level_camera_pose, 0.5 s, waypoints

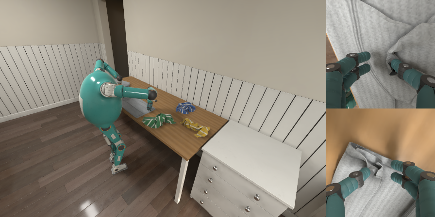R -109 833 1346, 0 100 -1, -29 -1 -96, 33, tips 0 -26 145, 12 25 147, -12 25 147. L -549 829 1628, -13 98 -13, 83 17 53, 34, tips 0 26 145, 12 -25 147, -12 -25 147. Base. Camera 1666, 2 52 85, 100 -5 0
R473708587500600499471499404033t500500500i500500500m500500500 L363707657487598487583517553034t500500500i500500500m500500500 B500500500

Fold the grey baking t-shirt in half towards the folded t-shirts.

R473708586500600499471499404044t500495500i500505500m500505500 L362707656486598486583519552044t500505500i500495500m500495500 B499500500
